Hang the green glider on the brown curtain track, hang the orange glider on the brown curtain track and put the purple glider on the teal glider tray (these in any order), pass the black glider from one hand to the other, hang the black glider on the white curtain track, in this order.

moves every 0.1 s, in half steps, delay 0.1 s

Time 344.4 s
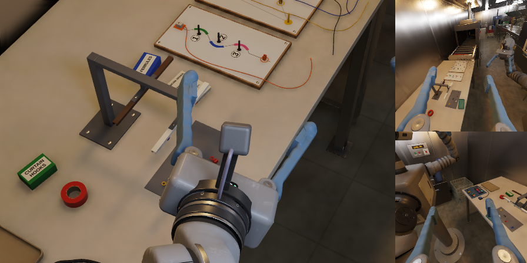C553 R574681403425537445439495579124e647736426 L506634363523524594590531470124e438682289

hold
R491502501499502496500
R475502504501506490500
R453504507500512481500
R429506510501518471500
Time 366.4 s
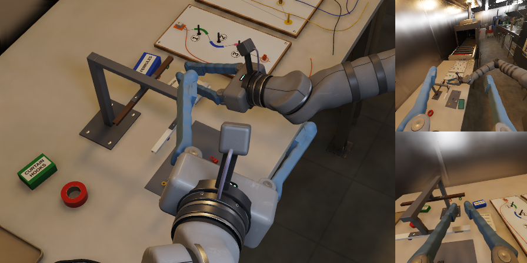C553 R486740470418526550552500585017e621705445 L506634363523524594590531470124e438682289

R535520402e518516496
R493538390e466534499
R466548383e430548500
R449550382e410558497
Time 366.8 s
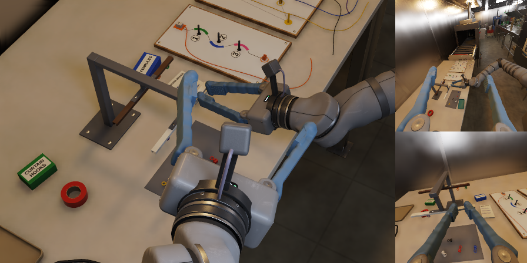C553 R489743456418526550552500585017e620709445 L506634363523524594590531470124e438682289

R443550386e401562492
R441542411e409554488
R443532443e422540488
R448518478e442520491
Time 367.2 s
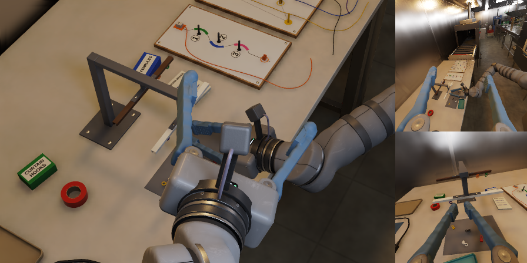C553 R479752438418526550552500585017e605718444 L506634363523524594590531470124e438681289

R455508502e458506494
R466502512e472498497
R475500513e482496498
R484500509e490498499
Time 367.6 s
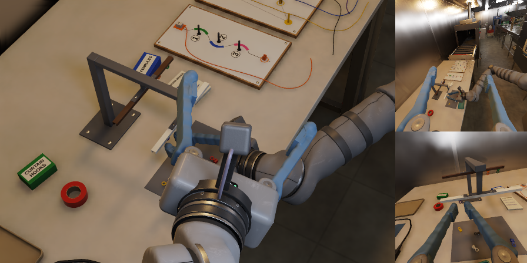C553 R473753439418526550552500585017e599718443 L506634363523524594590531470124e438681289

Re494498500
hold
hold
hold
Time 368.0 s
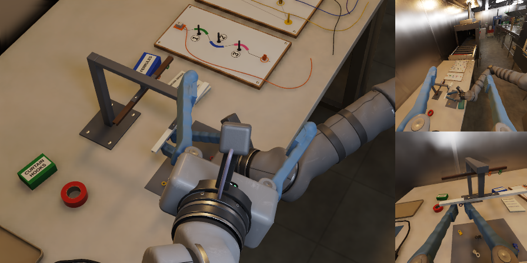C553 R471753439418526550552500585017e598718443 L506634363523524594590531470124e438682289

R500500500500500500483
hold
hold
hold
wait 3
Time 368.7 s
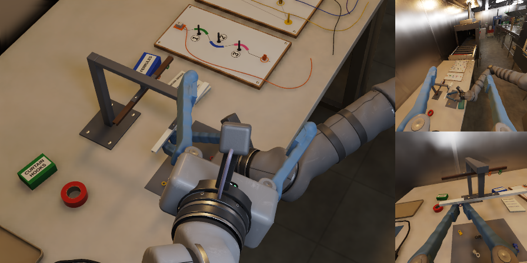C553 R471752439418526550552500585008e598718443 L506634363523524594590531470124e438682289

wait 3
R492500487
R482500471
R469500447
R460500432
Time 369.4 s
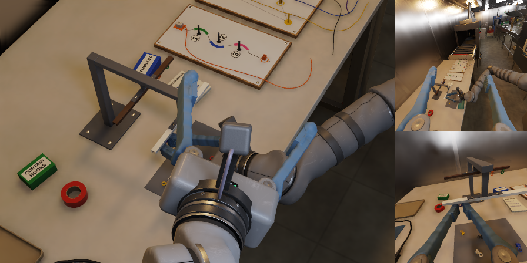C553 R468752434418526550552500585008e595719442 L506634363523524594590531470124e438682289

R459502427501500498500
R467506434498500493500
R493514453491498482500
R517520474485496470500
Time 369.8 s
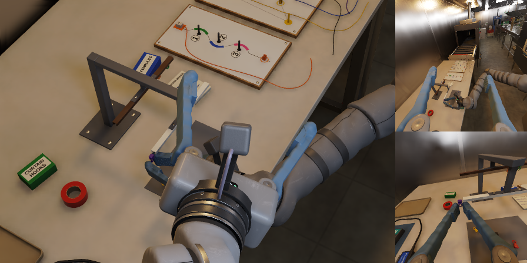C553 R464754425418530550552499585008e585723439 L506634363523524594590531470124e438681289

R537526491481494462500e510446520
R545530498479492457500
R547530497477492454500
R549530498477494454500
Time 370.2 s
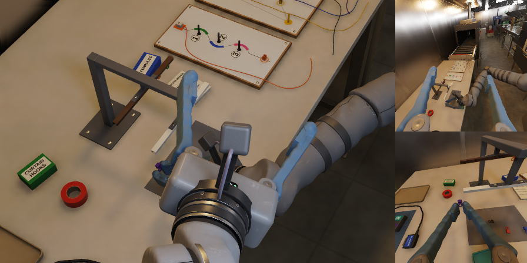C553 R470758424426552542548498588008e587714442 L506634363523524594590531470124e438682289

R547530497477494454500
R549530498477494454500
R549528500477494454500
R549528498478492452500
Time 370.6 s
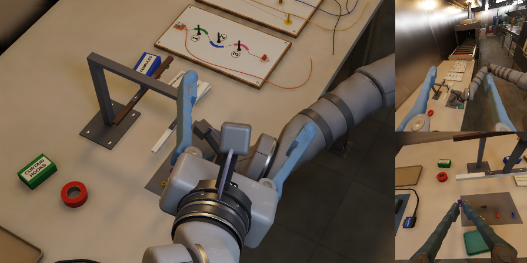C553 R479763423442576531544497590008e589706444 L506634363523524594590531470124e438682289

R549528498478492452500
R549528498477494454500
R550528496479494455500
R552526496479494455500
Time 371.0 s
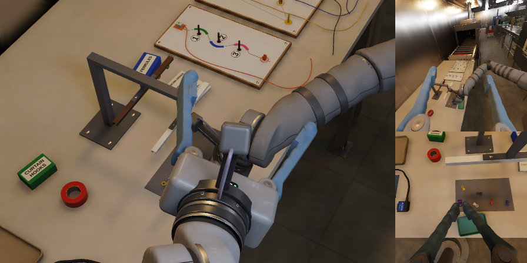C553 R486768423460589520540497591008e587700444 L506634363523524594590531470124e438681289

R552526496479492455500
R551526498477494454500
R551526498477494454500
R549524498479494455500
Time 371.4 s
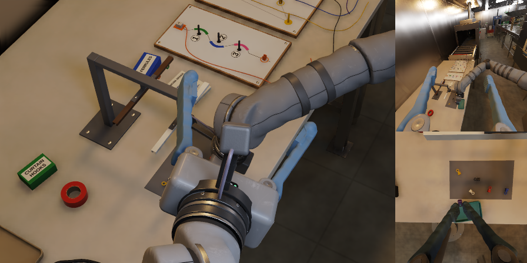C553 R494772423483598507536499593008e584697444 L506634363523524594590531470124e438681289

R546522496482494460500
R537518498484494465500
R524512498
hold
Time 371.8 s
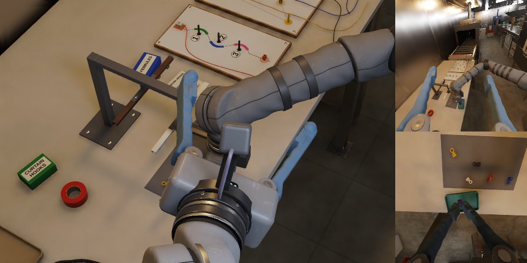C553 R501775422504600497533501594008e579696442 L506634363523524594590531470124e438681289

R504502499499500496500
hold
hold
hold
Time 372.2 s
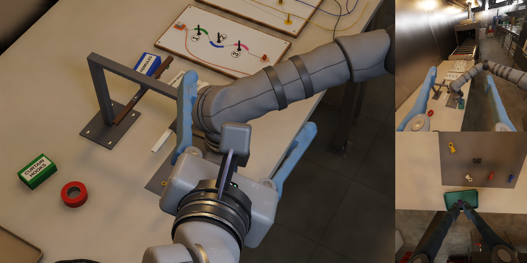C553 R501775422505600497533501594008e578696442 L506634363523524594590531470124e438682289

R502512501
R502522501
R503534499
R503536499
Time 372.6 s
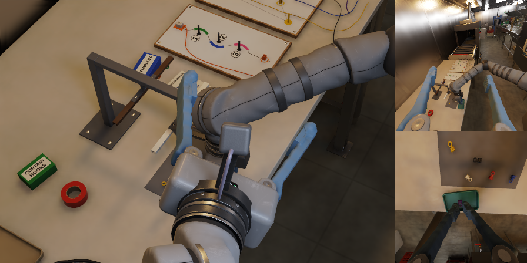C553 R502779422505600497533501594008e578697442 L506634363523524594590531470124e438682289

R503534499
R500526500
hold
hold
